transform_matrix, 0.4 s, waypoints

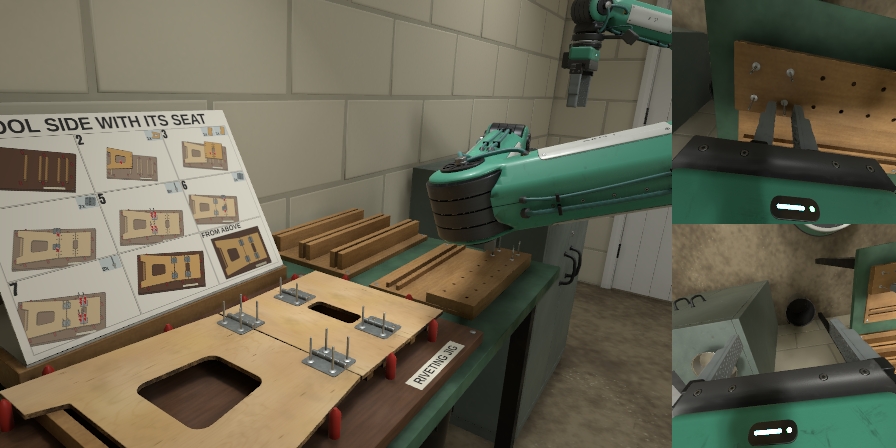R 458 -345 319, 0 0 -100, 0 100 0, 110. L 511 -1 35, 0 0 -100, 1 100 0, 20. Base. Camera 218 972 338, 56 -78 -27, -81 -59 4
right matrix: -1.000 0.000 -0.002 0.458 0.000 1.000 0.002 -0.345 0.002 0.002 -1.000 0.319; gripper: 0.110
left matrix: -1.000 0.006 0.003 0.511 0.006 1.000 0.004 -0.001 -0.003 0.004 -1.000 0.035; gripper: 0.020
base: 0.000 0.000 0.000

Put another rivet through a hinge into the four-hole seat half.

right matrix: -1.000 0.000 -0.002 0.458 0.000 1.000 0.000 -0.345 0.002 0.000 -1.000 0.319
left matrix: -1.000 0.006 0.002 0.512 0.006 1.000 0.004 0.000 -0.002 0.005 -1.000 0.035; gripper: 0.000
